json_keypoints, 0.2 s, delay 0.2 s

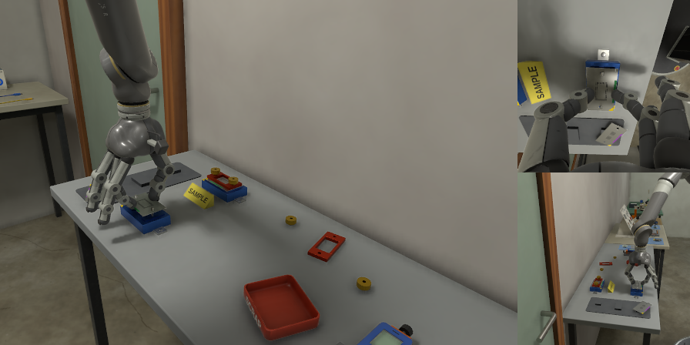R 481 294 61, 0 0 -100, -96 -30 0, 28, tips 0 -28 176, 30 96 176, 0 24 178, -30 95 176. Camera 375 -474 457, 41 82 -41, 90 -43 4
{"arm": {"points": [481.1, 293.6, 180.9, 503.9, 300.9, 60.8, 457.5, 286.6, 60.9], "thumb": [0.0, -28.1, 175.5], "index": [30.3, 95.6, 176.3], "middle": [0.0, 23.7, 178.0], "ring": [-30.3, 95.3, 176.0]}}

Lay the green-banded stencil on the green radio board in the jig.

{"arm": {"points": [481.1, 293.6, 172.0, 497.0, 298.9, 52.0, 464.6, 288.8, 52.0], "thumb": [0.0, -23.9, 174.3], "index": [30.3, 95.5, 176.4], "middle": [0.0, 15.9, 175.5], "ring": [-30.3, 95.5, 176.1]}}
